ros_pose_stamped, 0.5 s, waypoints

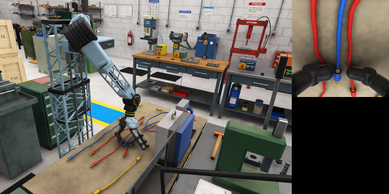R 522 -283 8, 4 -33 -94, 100 -3 5, 19, tips 0 -22 157, 30 125 157, 0 20 159, -30 125 157. Base. Camera 926 -1160 746, -29 87 -40, 94 34 5
pose: {position: {x: 0.5215, y: -0.2834, z: 0.0081}, orientation: {x: 0.711, y: 0.683, z: -0.102, w: 0.135}}
gripper: {position: 0.0191}
thumb: {thumb_x: 0.0000, thumb_y: -0.0223, thumb_z: 0.1569}
index: {index_x: 0.0303, index_y: 0.1249, index_z: 0.1568}
middle: {middle_x: 0.0000, middle_y: 0.0201, middle_z: 0.1591}
ring: {ring_x: -0.0303, ring_y: 0.1248, ring_z: 0.1567}
base: {forward: 0.0000, left: 0.0000, turn_left: 0.000}

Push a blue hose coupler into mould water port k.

pose: {position: {x: 0.5214, y: -0.2821, z: 0.0057}, orientation: {x: 0.711, y: 0.682, z: -0.101, w: 0.135}}
gripper: {position: 0.0662}
thumb: {thumb_x: 0.0000, thumb_y: -0.0469, thumb_z: 0.1599}
index: {index_x: 0.0303, index_y: 0.1252, index_z: 0.1569}
middle: {middle_x: 0.0000, middle_y: 0.0448, middle_z: 0.1621}
ring: {ring_x: -0.0303, ring_y: 0.1241, ring_z: 0.1566}
base: {forward: 0.0001, left: 0.0000, turn_left: 0.000}
